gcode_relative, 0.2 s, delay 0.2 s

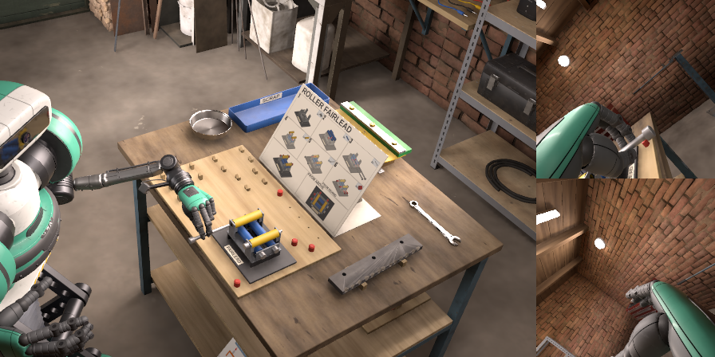R 317 -368 574, 64 76 12, 75 -65 11, 96, tips 15 -12 123, 21 106 124, 4 106 125, -13 107 122, -28 104 102. L 423 265 104, 45 -44 -78, -49 61 -63, 5, tips 15 -37 124, 24 -57 125, 6 -57 125, -10 -42 56, -22 -42 51. Base. Camera 645 -966 1417, -4 75 -66, 99 12 8

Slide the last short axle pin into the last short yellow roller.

T2 G91 G1 X7.0 Y6.1 Z-0.1 A0.0 B0.0 C0.0 S0.0
